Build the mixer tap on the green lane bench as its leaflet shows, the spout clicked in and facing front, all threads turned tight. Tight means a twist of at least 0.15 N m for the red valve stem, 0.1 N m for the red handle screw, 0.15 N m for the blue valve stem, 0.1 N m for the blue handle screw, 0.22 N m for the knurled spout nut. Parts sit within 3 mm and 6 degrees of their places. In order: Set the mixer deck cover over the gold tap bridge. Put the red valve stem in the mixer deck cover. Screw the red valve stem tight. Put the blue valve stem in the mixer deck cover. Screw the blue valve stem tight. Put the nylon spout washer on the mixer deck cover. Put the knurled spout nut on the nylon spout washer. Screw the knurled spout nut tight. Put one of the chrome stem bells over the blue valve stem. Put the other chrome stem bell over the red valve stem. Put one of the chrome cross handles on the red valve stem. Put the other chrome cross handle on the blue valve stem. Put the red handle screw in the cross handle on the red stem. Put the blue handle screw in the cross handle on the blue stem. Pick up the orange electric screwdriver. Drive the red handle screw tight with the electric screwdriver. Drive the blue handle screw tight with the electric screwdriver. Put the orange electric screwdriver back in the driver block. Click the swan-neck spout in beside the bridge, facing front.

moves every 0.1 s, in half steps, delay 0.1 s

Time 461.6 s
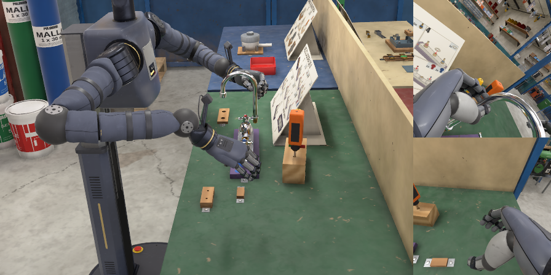C526 R511666549520587546592500460068t515505624i521588626m504588625r487589622l473589609e400617522 L529650650497512401400500503010t514467624i521443625m504442626r488442621l472445609e475648772

L484518482480508500500
L491508492
hold
hold
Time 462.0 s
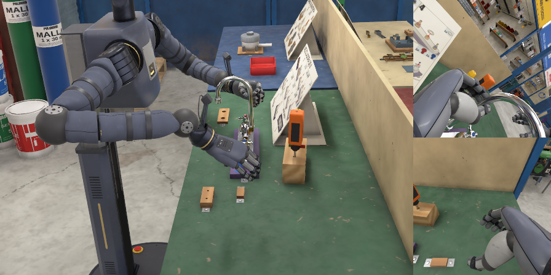C526 R511666549520587546592500460068t515505624i521588626m504588625r487589622l473589609e400617522 L525653647491500400400500509010t514467624i521443625m504442626r488442621l472445609e468660767

hold
L496502501
L489506503i499521490m501512494
L479510505
L475514506
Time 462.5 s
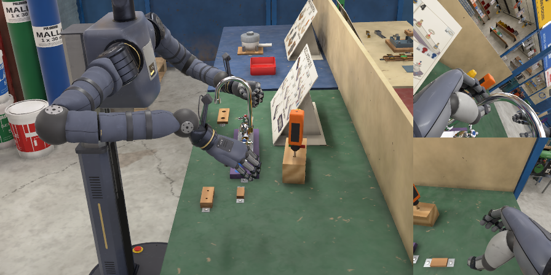C526 R511666549520587546592500460068t515505624i521588626m504588625r487589622l473589609e400617521 L524654647491500400400500509010t514467624i520442625m504442626r488442621l472445609e467661767

L479520505
L487520504t507462480i503520491m500511494
L496520501
L499518499
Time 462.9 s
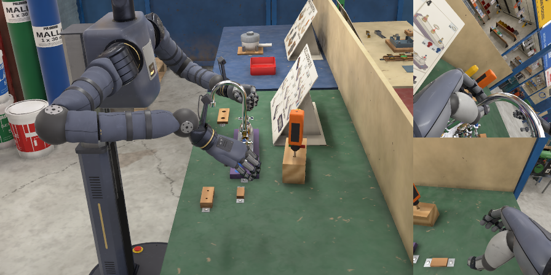C526 R511666549520587546592500460068t515505624i521588626m504588625r487589622l473589609e400617522 L520657648492500400400500508009t513467624i516442625m505442625r488443621l472445609e461664767

L500512500
hold
L500508500
L500508500i503522490m500512494
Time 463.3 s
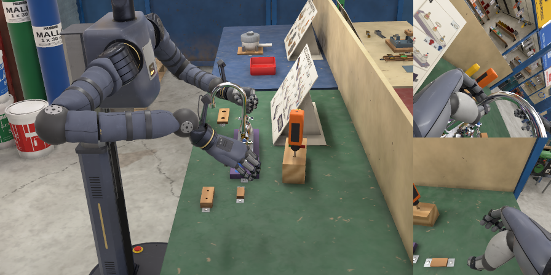C526 R511666549520587546592500460068t515505624i521588626m504588625r487589622l473589609e400617521 L520659648491500400400501509009t514466624i516442625m504442625r488443621l472445609e460665766

hold
hold
L501498501
L501492501
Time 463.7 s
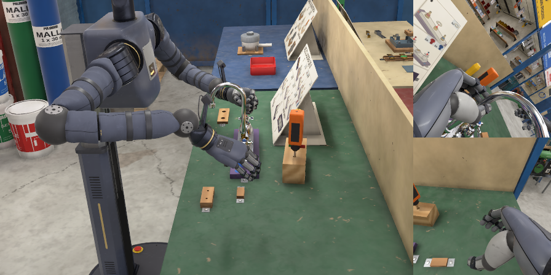C526 R511666549520587546592500460068t515505624i521588626m504588625r487589622l473589609e400617521 L520660648491500400400500509009t517466624i523442625m504442625r488443621l472445609e459665766

L503482500
L507476498
L514474500
L518478498
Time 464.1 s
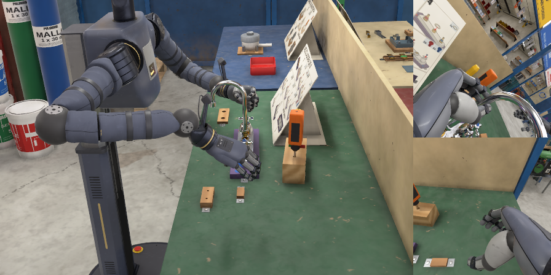C526 R511666549520587546592500460068t515505624i521588626m504588625r487589622l473589609e400617522 L521657648492500400400500508009t516466624i524442625m504442625r488443621l472445609e462663767

L518484498
L514490500
L508496500
hold
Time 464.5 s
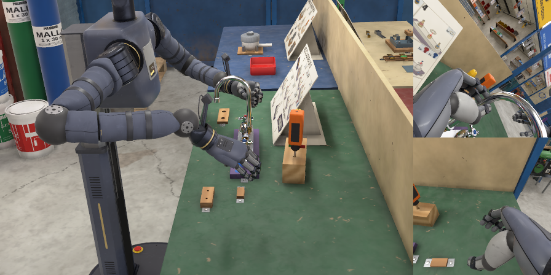C526 R511666549520587546592500460068t515505624i521588626m504588625r487589622l473589609e400617522 L524654648491500400400500509009t516466624i524442625m504442625r488443621l472445609e466661767

hold
hold
L493500502
L487504502501500501500
L482510502
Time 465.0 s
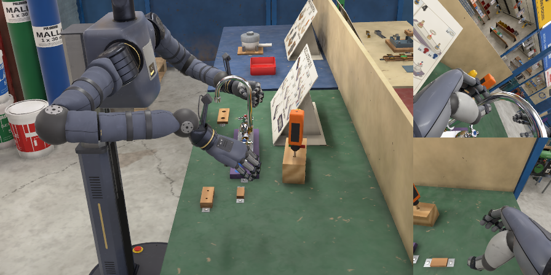C526 R511666549520587546592500460068t515505624i521588626m504588625r487589622l473589609e400617522 L524654648491500400400500509009t516466624i524442625m504442625r488443621l472445609e466661767

L479514502
L482518502
L490520502
L496518501
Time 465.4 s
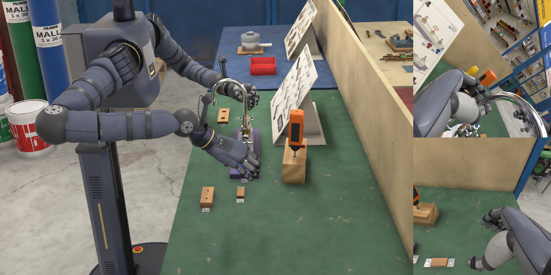C526 R511666549520587546592500460068t515505624i521588626m504588625r487589622l473589609e400617522 L520657648491501400400500509009t516466624i524442625m504442625r488443621l472445609e462663768

L497514500
L500510500
L500506500
L500504500
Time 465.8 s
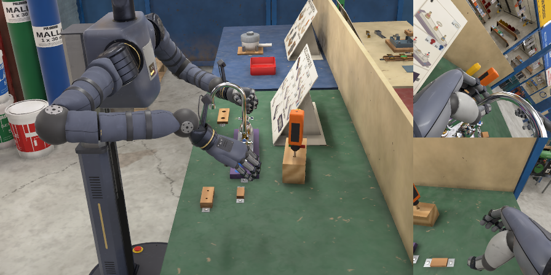C526 R511666549520587546592500460068t515505624i521588626m504588625r487589622l473589609e400617522 L520660648491501400400500509009t516466624i524442625m504442625r488443621l472445609e460665767

L500502500501500501500
hold
hold
L500498500
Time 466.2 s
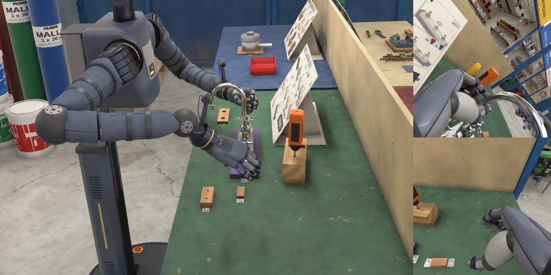C526 R511666549520587546592500460068t515505624i521588626m504588625r487589622l473589609e400617522 L520660648491501400400500509009t516466624i524442625m504442625r488442621l472445609e460664767

L500492500t502462480i496522489
L503484500
L507476501
L514474500
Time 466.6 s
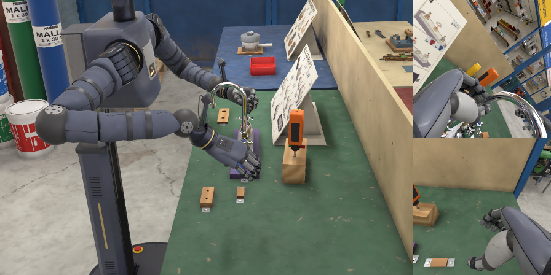C526 R511666549520587546592500460068t515505624i521588626m504588625r487589622l473589609e400617522 L520659648491501400400499509009t515466624i520442625m504442625r488443621l472445609e461663767

L518476498t504463481i500521490r500504498
L518484498
L514492500e520486503
L508496500i496522490
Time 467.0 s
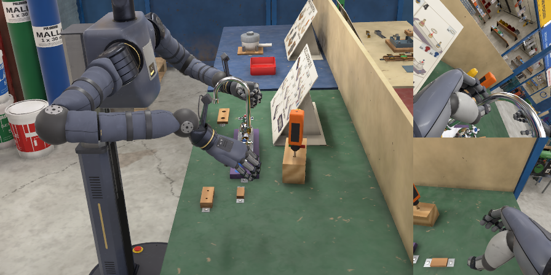C526 R511666549520587546592500460068t515505624i521588626m504588625r487589622l473589609e400617522 L524654648491501400400499509009t515467624i524443625m504442625r488442621l472445609e466660768

hold
hold
hold
L494502500
